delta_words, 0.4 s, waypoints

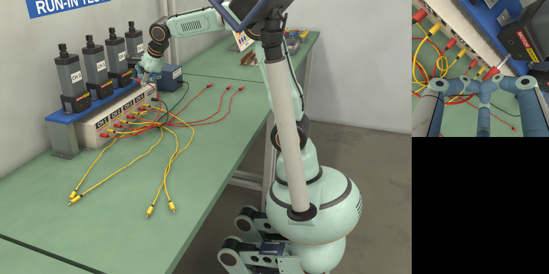R -252 467 1309, -39 87 30, 18 -25 95, 0, tips 0 -6 132, 9 3 127, -1 9 134. Base. Camera 631, -1 48 88, 100 3 0

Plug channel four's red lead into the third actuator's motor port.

R left 4 down 2 away 1t500510493i494499498m511485487 B500500500
